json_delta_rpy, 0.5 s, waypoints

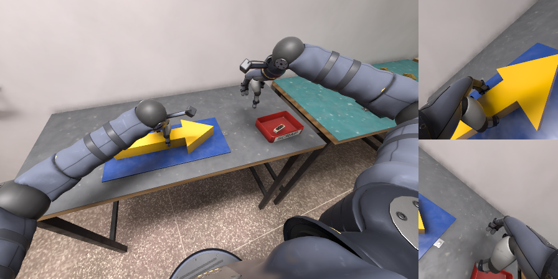R 535 -385 144, 0 -1 -100, 99 -14 0, 69, tips 15 5 124, 23 89 125, 6 89 125, -10 40 66, -22 39 59. L 564 -54 46, 0 1 -100, -99 15 0, 49, tips 15 -13 125, 24 -78 125, 6 -78 126, -10 -43 56, -22 -42 51. Camera 122 -32 496, 61 -27 -75, -41 -91 0

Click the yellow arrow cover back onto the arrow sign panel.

{"right": {"position": {"x": -0.1, "y": 0.1, "z": 0.1}, "grip": 0.71, "thumb": {"thumb_x": 0.0, "thumb_y": -0.1, "thumb_z": 0.0}, "index": {"index_x": 0.4, "index_y": 0.7, "index_z": 0.0}, "middle": {"middle_x": -0.1, "middle_y": 0.2, "middle_z": 0.0}, "ring": {"ring_x": 0.0, "ring_y": -0.1, "ring_z": 0.0}, "little": {"little_x": 0.2, "little_y": 0.1, "little_z": 0.0}}, "left": {"position": {"x": -0.1, "y": -0.2, "z": -9.1}, "rotation": {"roll": -0.4, "pitch": -0.1, "yaw": 0.0}, "grip": 0.36, "thumb": {"thumb_x": 3.5, "thumb_y": -44.0, "thumb_z": -14.0}, "index": {"index_x": -2.8, "index_y": 22.7, "index_z": -5.1}, "middle": {"middle_x": -0.2, "middle_y": 21.4, "middle_z": -6.5}, "ring": {"ring_x": -0.3, "ring_y": 0.5, "ring_z": -0.4}, "little": {"little_x": 0.7, "little_y": 0.8, "little_z": 0.5}}}
